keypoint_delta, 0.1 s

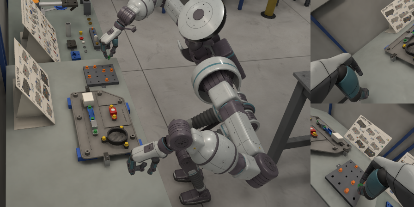R -151 1230 1889, 0 100 0, -87 0 -49, 1, tips 21 42 153, 24 72 155, 9 54 80. L 61 1153 971, -1 100 1, 99 1 12, 29, tips 22 -24 153, 22 -93 155, 9 -54 92. Base. Camera 1348, 6 64 77, 100 -10 0

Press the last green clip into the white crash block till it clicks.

R485476450497499498504499504t501508498i501492498m500502499 L499501499501499501501499501t500500500i500500499m500500500 B500500500
